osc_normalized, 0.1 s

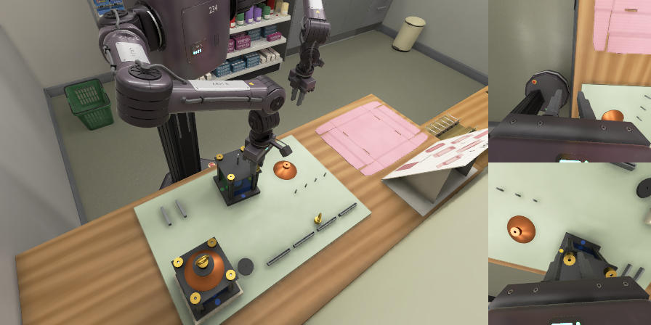R 451 -101 163, 1 0 -100, 7 -100 0, 30. L 357 297 161, 0 0 -100, 94 -34 0, 29. Base. Camera 712 -543 818, -36 51 -78, 77 64 6

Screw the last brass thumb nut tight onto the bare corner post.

[0.000, 0.000, 0.000, -0.001, 0.001, 0.025, 0.33, 0.000, 0.000, 0.000, 0.000, 0.000, 0.000, 0.47, 0.000, 0.000, 0.000]
